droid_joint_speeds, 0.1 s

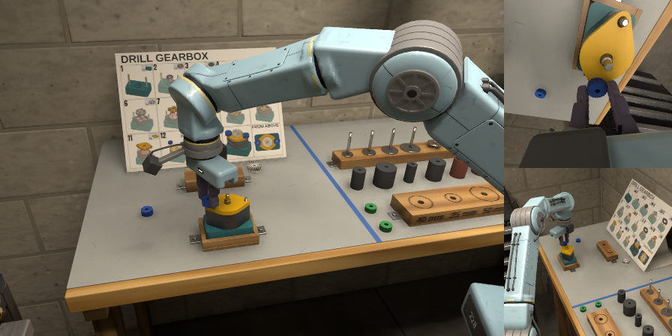R joints 0 49 -18 64 -9 82 89, 694 -93 100, 0 0 -100, -77 64 0, 24. Torso joints 472. Base. Camera 505 486 506, 15 -85 -50, -98 -18 1

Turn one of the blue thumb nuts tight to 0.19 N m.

[-0.27, 0.05, -0.59, 0.10, 0.45, 0.04, 1.86, 1.00, 0.000, 0.000, 0.000, 0.00]
